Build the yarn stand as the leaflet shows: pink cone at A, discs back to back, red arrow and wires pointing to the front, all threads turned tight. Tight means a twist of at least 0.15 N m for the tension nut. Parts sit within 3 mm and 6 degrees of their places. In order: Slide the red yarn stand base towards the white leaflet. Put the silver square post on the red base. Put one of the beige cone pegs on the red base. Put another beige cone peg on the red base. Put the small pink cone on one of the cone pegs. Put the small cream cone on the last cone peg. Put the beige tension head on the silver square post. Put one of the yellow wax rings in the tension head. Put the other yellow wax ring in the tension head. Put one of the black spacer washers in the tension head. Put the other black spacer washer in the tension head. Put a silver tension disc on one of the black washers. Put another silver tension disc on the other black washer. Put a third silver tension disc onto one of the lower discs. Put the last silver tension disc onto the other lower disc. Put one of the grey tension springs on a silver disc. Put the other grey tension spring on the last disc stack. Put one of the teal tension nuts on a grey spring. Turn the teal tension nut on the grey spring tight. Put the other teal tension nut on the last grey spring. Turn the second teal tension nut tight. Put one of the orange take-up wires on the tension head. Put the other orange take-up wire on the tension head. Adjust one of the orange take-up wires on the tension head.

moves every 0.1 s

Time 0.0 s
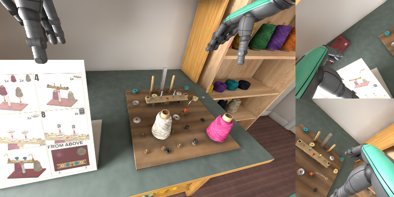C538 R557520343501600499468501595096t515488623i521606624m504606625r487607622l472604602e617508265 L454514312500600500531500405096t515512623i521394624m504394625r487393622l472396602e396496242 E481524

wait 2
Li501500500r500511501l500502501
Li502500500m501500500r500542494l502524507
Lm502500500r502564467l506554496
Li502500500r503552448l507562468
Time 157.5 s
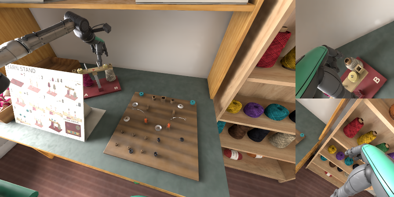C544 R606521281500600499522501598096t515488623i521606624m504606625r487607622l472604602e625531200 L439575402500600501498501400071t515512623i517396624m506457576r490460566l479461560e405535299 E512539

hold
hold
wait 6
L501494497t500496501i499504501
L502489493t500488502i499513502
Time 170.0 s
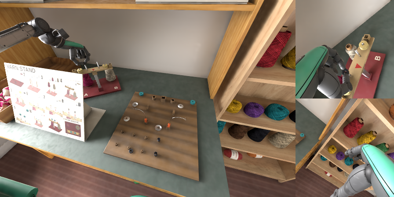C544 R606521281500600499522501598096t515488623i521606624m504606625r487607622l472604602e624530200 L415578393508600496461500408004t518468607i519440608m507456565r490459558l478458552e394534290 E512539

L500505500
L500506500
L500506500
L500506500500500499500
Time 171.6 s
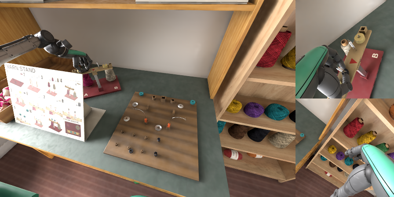C544 R606521281500600499522501598096t515488623i521606624m504606625r487607622l472604602e624530200 L415588393511599495460500408004t518468607i519440608m507456565r490459558l478458552e395537291 E512539

hold
Li500503499r500499500
Lt500499500i500501500
Lt500501500i500499500r500501500
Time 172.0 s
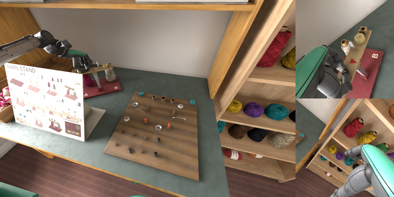C544 R606521281500600499522501598096t515488623i521606624m504606625r487607622l472604602e624530200 L415588393512599495461500408004t518468607i518440608m507456565r490458558l478458552e395537291 E512539

L500500500t500502500r500501500
Lt500503501i500498500
Lt500504500i500495500m500500502r500500501l500501501
Lt499505500i499493500m500501505r500500503l500502504
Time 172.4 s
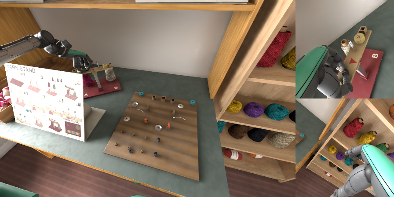C544 R606521281500600499522501598096t515488623i521606624m504606625r487607622l472604602e624530200 L415588393512599495461500408009t518471607i518438608m507456565r490459558l478459552e395538291 E512539

Lm500500506r500501504l500501503
Lm500500506l500500503
Lm500500505r500500502l500500503
L500499500i500499500r500500502l500500502
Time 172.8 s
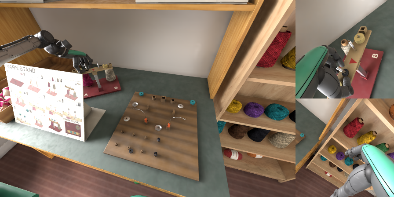C544 R606521281500600499522501598096t515488623i521606624m504606625r487607622l472604602e624530200 L415588393512599495461500408015t517474607i517432608m507456572r490460562l478460557e395538291 E512539

L501493500r500500502
L501485500r500500502l501500501
L504472500r500500502e501488502
L509465500r500500502e502485502
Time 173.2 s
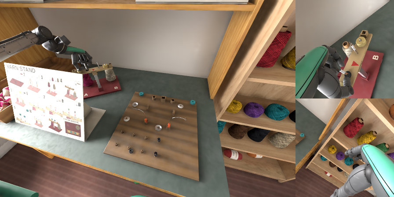C544 R606521281500600499522501598096t515488623i521606624m504606625r487607622l472604602e625530200 L415584393512599495461500408015t517474607i517432608m507457574r490460564l478460558e395536291 E512539

L518464500500501500500r500500502l500501501
L526474498499503500500
L534483494500505500500
L541494488500506500500
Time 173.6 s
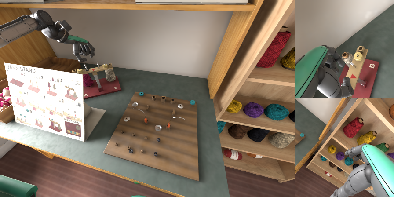C544 R606521281500600499522501598096t515488623i521606624m504606625r487607622l472604602e625530200 L425571393512599495457500410015t517475607i517432608m507457574r490460566l478461559e396532292 E512539

L545505479500508501500
L547512471500510500500e489501489
L545518465500513500500
L541521462500514500500
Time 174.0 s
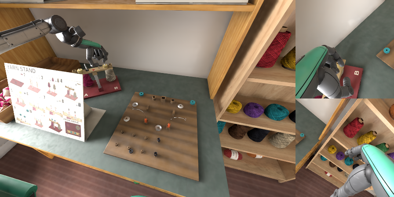C544 R606521281500600499522501598096t515488623i521606624m504606625r487607622l472604602e625531201 L441574384510599494448500415015t517475607i517432608m507457574r490460566l478461559e392532288 E512539

L537524459500515500500
L534525456500516500500
L531525454500516500500
L529525453500517500500
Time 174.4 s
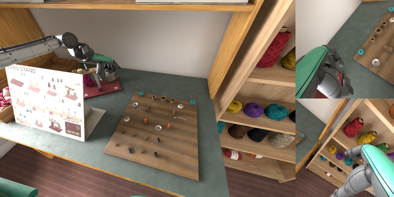C544 R606521281500600499522501598096t515488623i521606624m504606625r487607622l472604602e625531201 L457585365508599493429500429015t517475607i517432608m507457574r490460566l478461559e387535283 E512539

L527525452500517500500
L525525452500517500500
L523525450500516500500e493503490
L521525450500516500500e494501491
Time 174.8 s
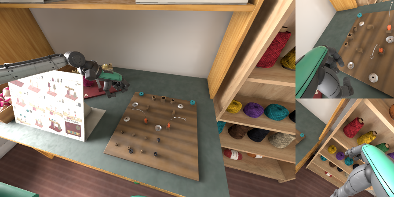C544 R606521281500600499522501598096t515488623i521606624m504606625r487607622l472604602e625530200 L467595345505600492415500447015t517475607i517432608m507457574r490460566l478461559e384538278 E512539

L520525449501515500500
L519526449500514501500
L517527448500513501500
L516526448500512500500
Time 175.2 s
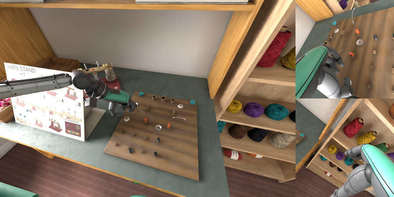C544 R606521281500600499522501598096t515488623i521606624m504606625r487607622l472604602e624530200 L474605324502600492406500465015t517475607i517432608m507457574r490460566l478461559e382539275 E512539

L514527448500510500500
L513529449499508500500
L511529453500505500500
L509529459500503500500
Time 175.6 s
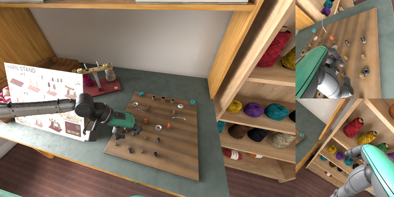C544 R606521281500600499522501598096t515488623i521606624m504606625r487607622l472604602e624530200 L479616304502600492403500476015t517475607i517432608m507457574r490460566l478461559e381542273 E512539

L505524472
L503518485
L501510495
hold
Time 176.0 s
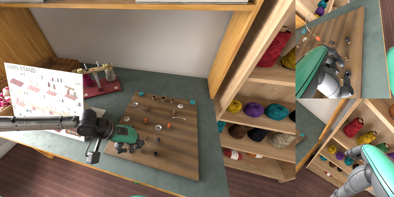C544 R606521281500600499522501598096t515488623i521606624m504606625r487607622l472604602e624530200 L480624296502600492403500477015t517475607i517432608m507457574r490460566l478461559e381544273 E512539

hold
hold
L499503500
L499507500500500499500
L499509500
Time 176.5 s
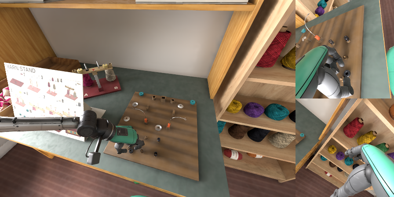C544 R606521281500600499522501598096t515488623i521606624m504606625r487607622l472604602e624530200 L480625296502600492403500477015t517475607i517432608m507457574r490460566l478461559e381545273 E512539

L499509500
hold
L500502500
hold
hold
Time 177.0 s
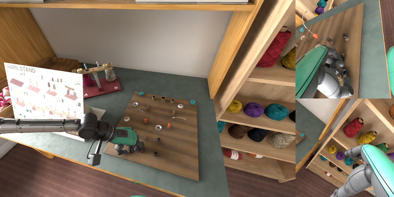C544 R606521281500600499522501598096t515488623i521606624m504606625r487607622l472604602e624530200 L480628297503600492403501477015t517475607i517432608m507457574r490460566l478461559e382546274 E512539

hold
L500501500
hold
L500501499
Lt500495500i500505500
hold
L500501500i500505500
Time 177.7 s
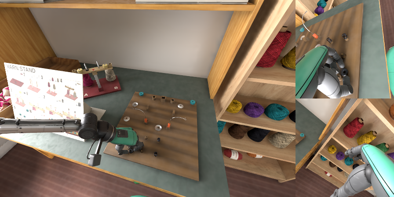C544 R606521281500600499522501598096t515488623i521606624m504606625r487607622l472604602e624530200 L480628296503600492403501477010t517471607i518436608m507457574r490460566l478461559e382546274 E512539

Li501505500
Li501505500
Lt500498500i500505500
Lt500497500i500505500
